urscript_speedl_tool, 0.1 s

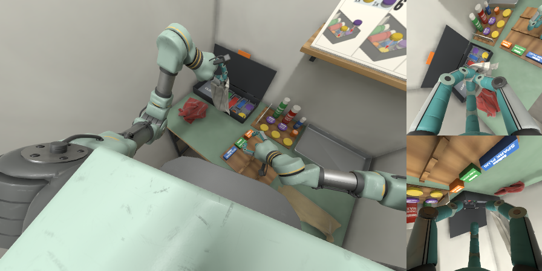R 226 577 296, -17 64 75, -79 -55 29, 50, tips 0 -33 147, 28 17 147, -28 17 146. L 72 377 475, 63 71 32, 28 18 -94, 0, tips 0 2 145, 11 1 146, -2 -10 143. Base. Head 22 60. Camera 1526, 0 87 50, 100 0 0

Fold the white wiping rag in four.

speedl(in_tool([0.000, 0.000, 0.000, 0.00, 0.00, 0.00]), a=5) # right
rq_move(166) # right
set_thumb([0.000, 0.000, 0.000]) # right
set_index([0.000, 0.000, 0.000]) # right
set_middle([0.000, 0.000, 0.000]) # right
speedl(in_tool([0.000, 0.000, 0.000, 0.00, 0.00, 0.00]), a=5) # left
rq_move(199) # left
set_thumb([0.000, 0.000, 0.000]) # left
set_index([0.000, 0.000, 0.000]) # left
set_middle([0.000, 0.000, 0.000]) # left
set_base([0.000, 0.000, 0.00])
set_head([0.00, 0.00])
